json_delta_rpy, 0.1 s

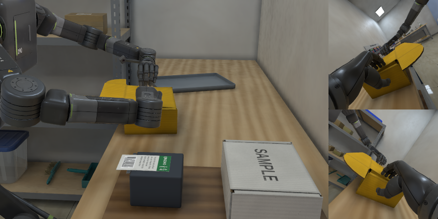R 482 -135 903, -11 69 -71, 0 72 70, 45, tips 15 17 124, 21 77 126, 4 78 126, -13 78 121, -27 80 109. L 462 128 903, 0 -70 -72, -11 71 -69, 46, tips 15 -16 124, 21 -77 126, 4 -77 125, -12 -77 122, -27 -80 109. Base. Camera 590 -1313 1302, -3 95 -32, 100 3 1

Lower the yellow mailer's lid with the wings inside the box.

{"right": {"position": {"x": 0.4, "y": -1.7, "z": 1.5}, "rotation": {"roll": -0.2, "pitch": 1.3, "yaw": 0.1}, "grip": 0.46}, "left": {"position": {"x": -0.2, "y": 1.7, "z": 1.2}, "rotation": {"roll": -0.1, "pitch": 1.2, "yaw": 0.0}, "grip": 0.47}}
